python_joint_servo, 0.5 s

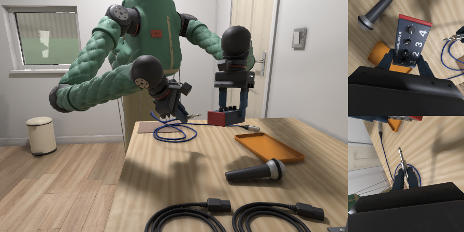R joints 31 43 -19 93 -89 96 -6, 771 -349 886, -7 67 -73, 51 -61 -61, 12. L joints 66 -4 -62 64 52 -93 151, 890 -258 912, 11 -12 -99, -99 -7 -10, 60. Torso joints 693. Camera 1321 -805 1098, -77 58 -28, 60 80 0
right.servo_j([0.534, 0.744, -0.336, 1.627, -1.555, 1.677, -0.102])
right.gripper.move(0.012)
left.servo_j([1.145, -0.070, -1.085, 1.117, 0.912, -1.624, 2.636])
left.gripper.move(0.060)
torso.move(0.693)

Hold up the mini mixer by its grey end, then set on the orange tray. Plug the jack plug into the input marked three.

right.servo_j([0.553, 0.677, -0.323, 1.574, -1.486, 1.640, 0.207])
right.gripper.move(0.000)
left.servo_j([1.138, -0.050, -1.069, 1.149, 0.897, -1.613, 2.760])
left.gripper.move(0.050)
